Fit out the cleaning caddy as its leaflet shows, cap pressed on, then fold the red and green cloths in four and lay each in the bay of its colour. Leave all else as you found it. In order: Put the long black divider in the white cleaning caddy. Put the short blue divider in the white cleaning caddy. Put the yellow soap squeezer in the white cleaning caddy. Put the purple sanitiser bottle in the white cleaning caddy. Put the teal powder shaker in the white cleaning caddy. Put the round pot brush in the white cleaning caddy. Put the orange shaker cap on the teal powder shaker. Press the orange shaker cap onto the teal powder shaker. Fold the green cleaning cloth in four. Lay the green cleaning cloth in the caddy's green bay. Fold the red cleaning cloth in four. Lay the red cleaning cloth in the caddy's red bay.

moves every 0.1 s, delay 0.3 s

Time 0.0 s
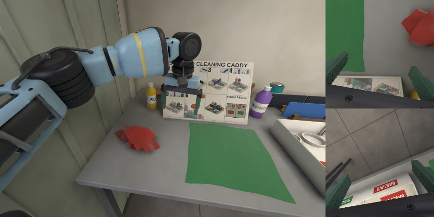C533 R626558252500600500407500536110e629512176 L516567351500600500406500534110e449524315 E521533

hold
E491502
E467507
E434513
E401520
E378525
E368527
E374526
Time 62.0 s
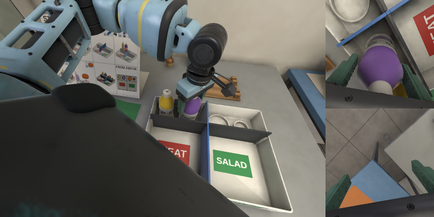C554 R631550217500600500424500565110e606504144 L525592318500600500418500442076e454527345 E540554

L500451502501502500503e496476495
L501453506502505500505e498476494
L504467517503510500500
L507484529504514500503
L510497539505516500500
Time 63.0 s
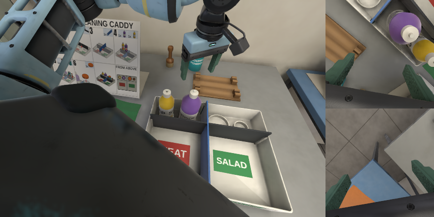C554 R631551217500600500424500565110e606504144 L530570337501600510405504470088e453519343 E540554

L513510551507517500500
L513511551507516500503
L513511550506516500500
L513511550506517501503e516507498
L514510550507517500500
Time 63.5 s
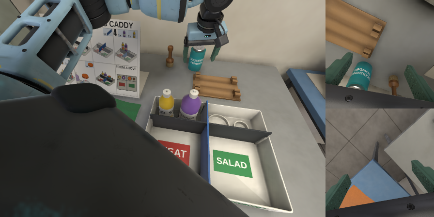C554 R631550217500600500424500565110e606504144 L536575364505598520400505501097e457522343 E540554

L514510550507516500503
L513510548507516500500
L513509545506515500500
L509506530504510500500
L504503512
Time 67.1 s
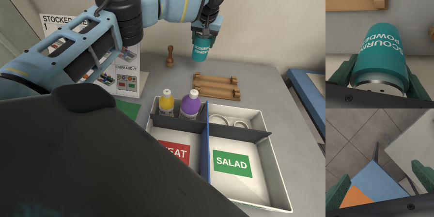C554 R631551217500600500424500565110e606504144 L548578399515594532409500542073e477531339 E540554

L506492444
L506493444e496487498
L506492444
L506492443
L506492444
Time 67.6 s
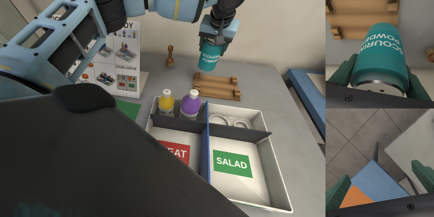C554 R631550217500600500424500565110e606504144 L551572371515594532409500542073e467524341 E540554

L506493444
L506492444e515489492
L506493445e517487490
L505495449e518488489
L504500456
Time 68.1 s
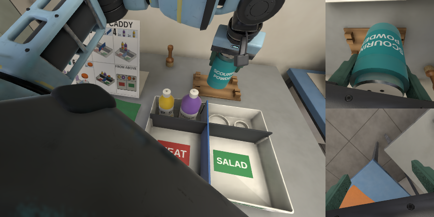C554 R630550217500600500424500565110e606504144 L554568341515594532409500542073e469517339 E540554

L504508465
L503523473
L501534482
L500537492
L500538498e506517502
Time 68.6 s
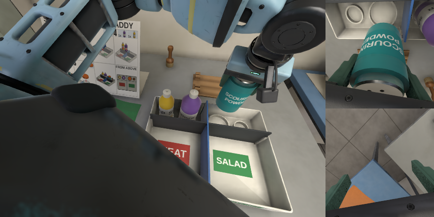C554 R631550217500600500424500565110e606504144 L556571318515594532409500542073e478514334 E540554

L500537500e505517502
L500528500e504513501
L499513500
hold
hold
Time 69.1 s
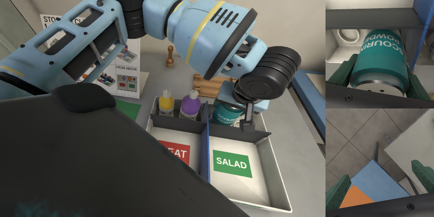C554 R631551217500600500424500565110e606504144 L557592315515594531409500542073e483524335 E540554

L500499499
L501500500
L502501501
L502502501
L502503500
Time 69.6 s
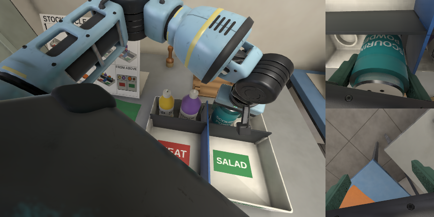C554 R631550217500600500424500565110e606504144 L557593315515594531409500542073e484525335 E540554

L501503500
L500504500
L500504500
L500504499
L500503499
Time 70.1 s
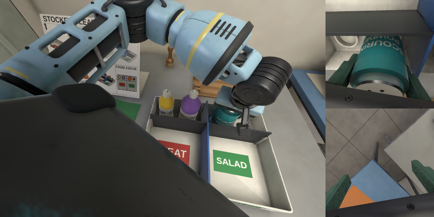C554 R631551217500600500424500565110e606504144 L558595315515594531409500542073e484526335 E540554

L499503500
L499503500
L500504500
L500503500
hold
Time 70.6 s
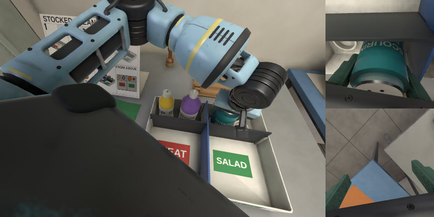C554 R631551217500600500424500565110e606504144 L557598315515594531409500542073e485528335 E540554

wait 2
L500503500500500500513
hold
L500502500
hold
L500496500
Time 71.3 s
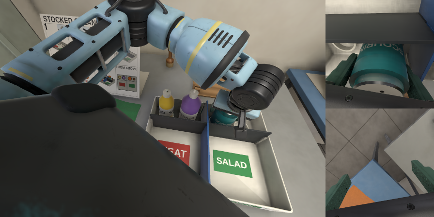C554 R631551217500600500424500565110e606504144 L558599315515594531409500542085e485529335 E540554

L500480500
L499464501500499500500
L496458508499495501497e491475499
L492461516499490501500
L489474524499486500500
L486488531499484500495
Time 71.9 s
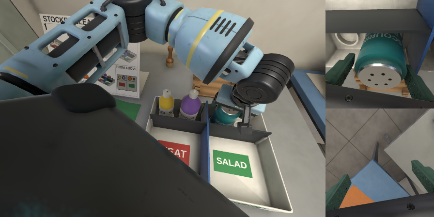C554 R631551217500600500424500565110e606504144 L557591315515594531409500542086e483525335 E540554

L483497539500482500500
L481500544501482500500
L479503547501482501500e481503508
L478503548500482501495e480501507
L478502548500482500500e482501506
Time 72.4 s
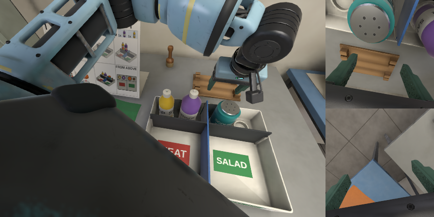C554 R631550217500600500424500565110e606504144 L551579329506594532401501517078e475519337 E540554

L479502547500482500497
L479503547501482500500
L478503548501483500497
L478502548501483500500
L479502547500482501497e498504501
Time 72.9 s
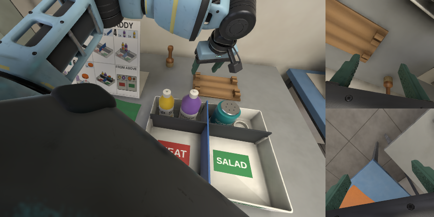C554 R631550217500600500424500565110e606504144 L539580355494594532401500483070e466521341 E540554

L479503547500482501500e502504500
L479502547501482500497e504505500
L479503547501482500500
L480502546501483500497
L483503538500486500500
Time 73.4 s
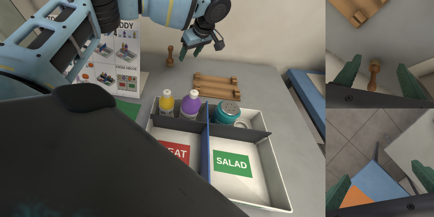C554 R631550217500600500424500565110e606504144 L527582381483594529413499451064e463525342 E540554

L487501531501489500500
L489501527501490500500
L492501520501493500500
L497501510
hold
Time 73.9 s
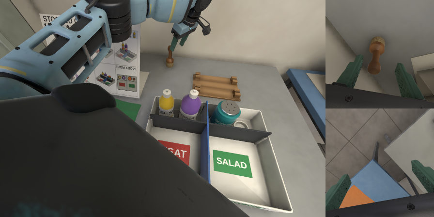C554 R631551217500600500424500565110e606504144 L517583403475594523431499428058e471530341 E540554

hold
hold
hold
L494509502500499500500
L488519505
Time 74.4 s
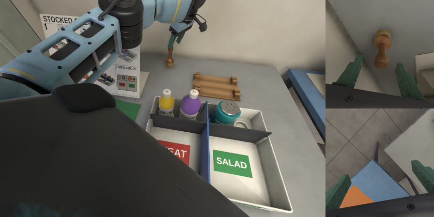C554 R631551217500600500424500565110e606504144 L514584408474594522435500424058e477533339 E540554

L486526507
L489526506
L492523505
L495516504
L498508502
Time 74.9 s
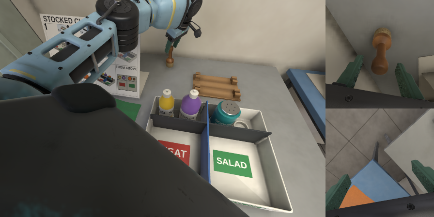C554 R631550217500600500424500565110e606504144 L510592410474594522436500423058e474536341 E540554

hold
hold
L500500500500500500460
L500500500500500500460
L500500500500500500460
L500500500500500500460
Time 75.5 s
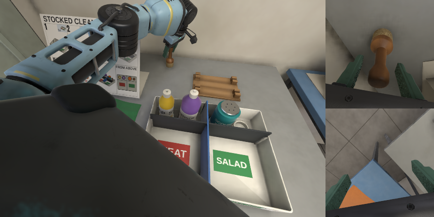C554 R631551217500600500424500565110e606504144 L508598412474594522436500423058e473540341 E540554

L500500500500500500470
hold
L500498500
L501486499500501500500
L503473497499504500500e495481500
L509467487499509500500
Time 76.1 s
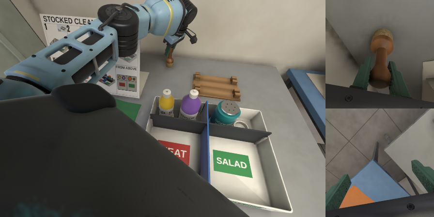C554 R631551217500600500424500565110e606504144 L508598412474594522436500423028e473540341 E540554

L516469476499513499500
L522475468499515499500
L525482464499516500500
L527486461499516500500
L529486458499516500500e498487498
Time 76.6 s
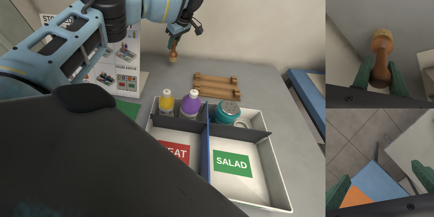C554 R631550217500600500424500565110e606504144 L515583403479594525423500436028e465528343 E540554

L530486457499516500500e501486496
L530486456499516500500e505489496
L530486456499516499500e508490496
L530487457499516499500e511491495
L531485457500517500500e514490493
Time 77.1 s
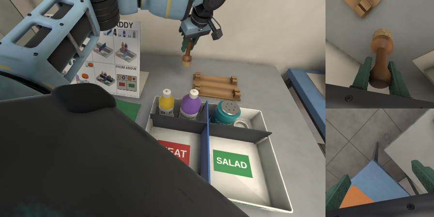C554 R631550217500600500424500565110e606504144 L529576383486595529408499460028e463523342 E540554

L530486457500516500500e517490492
L531486456499516499500e518490491
L530487456499516500500e519492490
L530486456500516500500e521491488
L530486456500517500500e522491487
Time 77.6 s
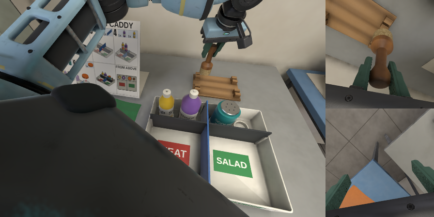C554 R631550217500600500424500565110e606504144 L545568359496595532401500489028e470517339 E540554

L530486456499517499500e523492486
L530487457499516499500e524492484
L529488457499516500500
L529488457500516500500
L526496462500516499500
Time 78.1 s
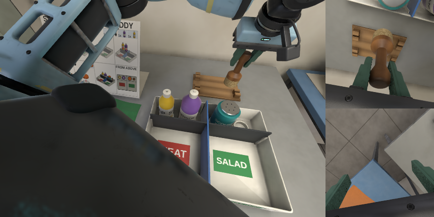C554 R631550217500600500424500565110e606504144 L562561335507595530402500520028e481512332 E540554

L522504468500516499500
L517515476501516499500
L513526482502516499500e508509498
L508535490502513500500
L504539495502510500500
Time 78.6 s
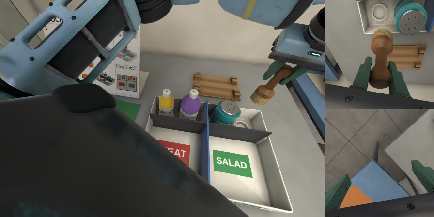C554 R631550217500600500424500565110e606504144 L576559315516595527413501549028e493512324 E540554

L501541498501506499500
L500538500
L500537500e503518503
L500534500e503513501
L500522500e502508500
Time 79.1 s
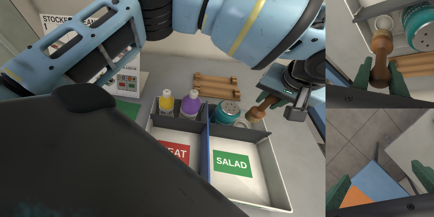C554 R631550217500600500424500565110e606504144 L579579311522594527423500564028e496520325 E540554

Le501503500
hold
hold
hold
hold
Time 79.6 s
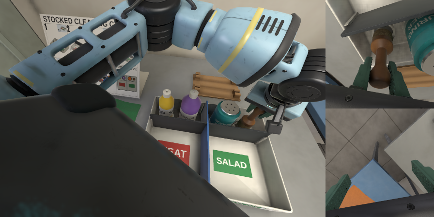C554 R631551217500600500424500565110e606504144 L579591311522594527423500564028e497527326 E540554

hold
L499499499
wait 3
L501501500
L501503501500500501500
L501505501
L500505500
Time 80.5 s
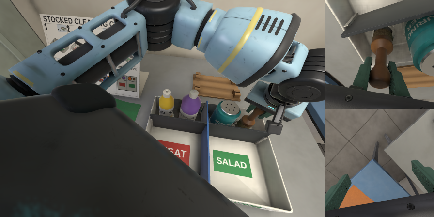C554 R631551217500600500424500565110e606504144 L579590311522594527423500564028e497527326 E540554

L500505500
L500505500
L500505501
L500505500
L500505500
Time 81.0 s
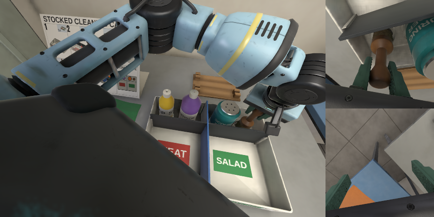C554 R631551217500600500424500565110e606504144 L579593311521594527423499564028e498528326 E540554

L500506500
L500505500
L500505500
L500504500
hold
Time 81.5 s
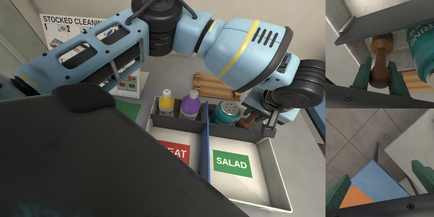C554 R631551217500600500424500565110e606504144 L579596311521594527423499564028e498530326 E540554

hold
hold
L500501500500500500513
hold
hold
hold
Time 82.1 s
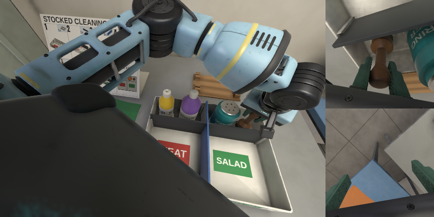C554 R631551217500600500424500565110e606504144 L579597311521594527423499564029e498531326 E540554

L500497500
L500484500
L500470500500500500507
Re500500501 L498461501500499500500e496478498
L495459502500498500510e494476499
L489462505500497500500e489480503
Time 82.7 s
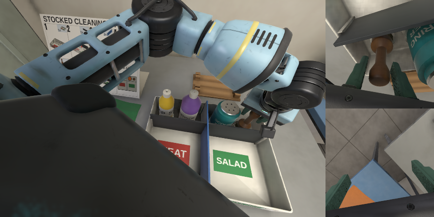C554 R631551217500600500424500565110e606504144 L579595311521594527423499564041e498529326 E540554

L483468508500497500506e485482506
L476476512500497501500
L470481515500497500507
L462489519500497500500
L457494521500497500506e459493519
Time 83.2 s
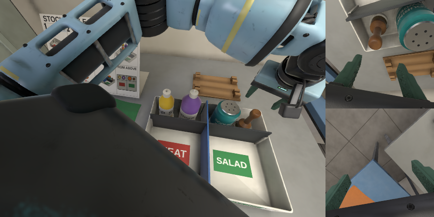C554 R631550217500600500424500565110e606504144 L575574313520594528421499561064e492518327 E540554

L455497522500497500500
L455497522500497500507
L454497522500497501500
L454497522500497501507
L455497522500497501500e452502508
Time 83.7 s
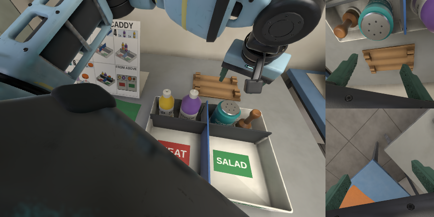C554 R631550217500600500424500565110e606504144 L554568323520594529418500557077e472514337 E540554

L455497521500497500506e451503505
L454497521500497500500e451505502
L458497520499497500500e454507500
L474499513
hold
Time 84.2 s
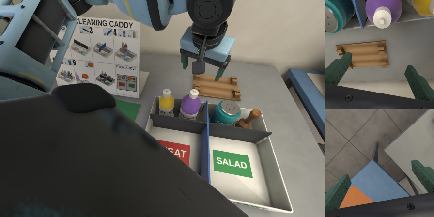C554 R631550217500600500424500565110e606504144 L529566335518594530415500552097e446516342 E540554

L500501500
hold
hold
B498503498
B494509495
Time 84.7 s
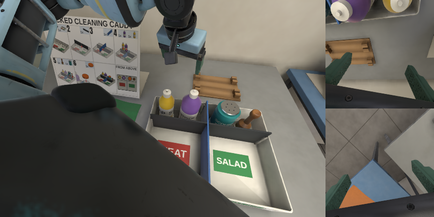C554 R631551217500600500424500565110e606504144 L517566340517594530414500550097e433518342 E540554

B489516491
B485521488
B481526485
B479530483
B477533481
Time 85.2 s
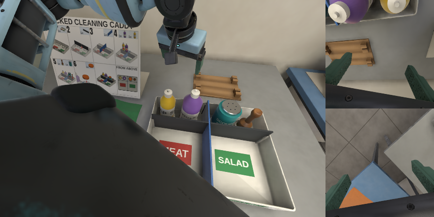C554 R631551217500600500424500565110e605504145 L517566340517594530413500550097e432518342 E540554

B476535480
B475536479
B476535480
B477533481
B480529483
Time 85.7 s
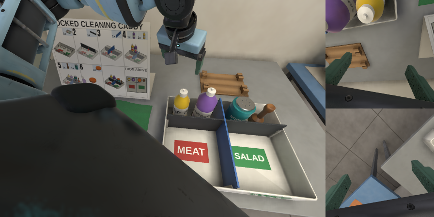C554 R631551217500600500424500565110e606504144 L517566340517594530413500550097e433518342 E540554

L501500500 B482525485
B485521488
B489516491
B494509495
hold
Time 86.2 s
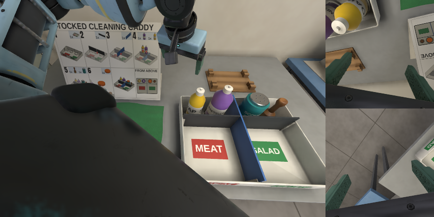C554 R631550217500600500424500565110e606504144 L517566340517594530413500550097e434518342 E540554

hold
hold
hold
hold
hold
